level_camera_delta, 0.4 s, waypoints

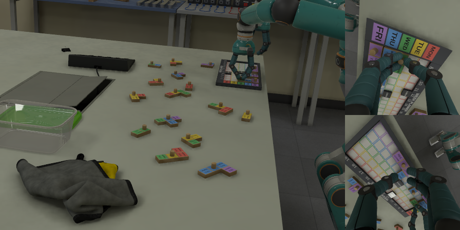R 397 436 1981, 1 100 0, 77 -1 -64, 16, tips 0 -17 146, 12 16 147, -12 16 147. L 309 501 1793, 2 100 0, -99 2 -13, 2, tips 0 10 146, 12 -8 147, -12 -10 147. Base. Camera 539, 2 36 93, 100 -7 0

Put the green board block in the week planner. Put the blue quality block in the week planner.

R500500500500500500501t500500500i500500500m500500500 L501501500500500500501t500502500i500497500m500499500
